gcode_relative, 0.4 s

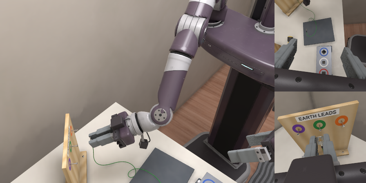R 690 -69 210, 81 -46 -37, -50 -87 0, 16. L 432 257 308, 25 -64 -73, -96 -6 -27, 94. Base. Camera 871 377 853, -45 -57 -69, -79 62 0

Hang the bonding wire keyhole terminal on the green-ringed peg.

T1 G91 G1 X26.1 Y-14.3 Z-12.2 A0.0 B0.1 C0.2 S0.5
